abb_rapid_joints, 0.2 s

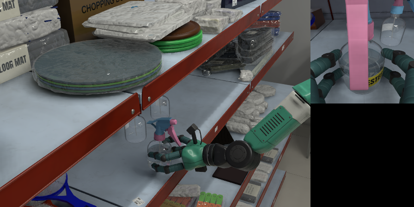R joints 8 10 125 58 -43 51, 569 -219 47, 68 -68 -26, -71 -71 0, 63, tips 18 -40 147, 18 38 146, -18 39 147, -18 -41 147. Torso joints 781. Camera 806 671 666, -22 -87 -44, -96 26 -3
MoveAbsJ [8.0,9.6,125.2,58.0,-43.2,51.3], vmax, fine, tool0;
g_MoveTo 63.0;
Set_thumb [18.4,-40.5,146.6];
Set_index [18.4,38.5,146.4];
Set_middle [-18.4,39.0,146.6];
Set_ring [-18.4,-40.5,146.5];
Set_torso [781.0];

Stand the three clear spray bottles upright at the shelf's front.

MoveAbsJ [8.0,9.7,125.8,57.6,-43.5,52.0], vmax, fine, tool0;
g_MoveTo 48.1;
Set_thumb [18.4,-31.3,145.6];
Set_index [18.4,24.7,144.5];
Set_middle [-18.4,24.2,144.6];
Set_ring [-18.4,-25.3,144.5];
